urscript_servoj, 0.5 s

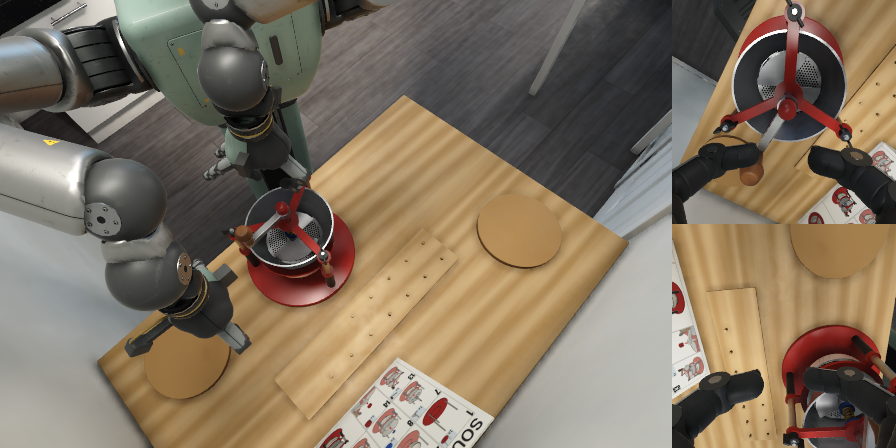R joints 135 28 -125 105 -69 35 -41, 515 -169 285, 0 0 -100, -92 -38 0, 26, tips 0 -23 129, 23 103 129, 0 21 131, -23 102 129. L joints 132 12 -92 120 -70 39 75, 337 -29 326, -3 -3 -100, 63 77 -4, 32, tips 0 26 129, 23 -103 129, 0 -24 131, -23 -103 129. Torso joints 779. Base. Camera 707 -19 873, -42 10 -90, 37 93 -7
servoj([2.3634, 0.4884, -2.1818, 1.8395, -1.2098, 0.6055, -0.7187]) # right
rq_move(202) # right
set_thumb([0.000, -0.023, 0.129]) # right
set_index([0.023, 0.103, 0.129]) # right
set_middle([0.000, 0.021, 0.131]) # right
set_ring([-0.023, 0.102, 0.129]) # right
servoj([2.3069, 0.2136, -1.6110, 2.0874, -1.2249, 0.6847, 1.3090]) # left
rq_move(190) # left
set_thumb([0.000, 0.026, 0.129]) # left
set_index([0.023, -0.103, 0.129]) # left
set_middle([0.000, -0.024, 0.131]) # left
set_ring([-0.023, -0.103, 0.129]) # left
set_torso([0.779])
set_base([0.000, 0.000, 0.0000])

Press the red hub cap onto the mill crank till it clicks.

servoj([2.3055, 0.2168, -1.6135, 2.0895, -1.2246, 0.6840, 1.2993]) # left
set_ring([-0.023, -0.102, 0.130]) # left
set_base([0.000, 0.000, -0.0002])
